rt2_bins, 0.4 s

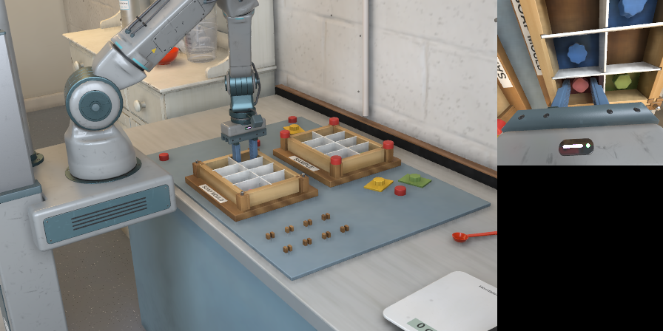R 470 92 43, 0 0 -100, -100 2 0, 36. Base. Camera -344 -1343 742, 46 80 -39, 85 -52 -5

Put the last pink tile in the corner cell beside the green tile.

0 128 128 132 128 128 128 160 128 128 128
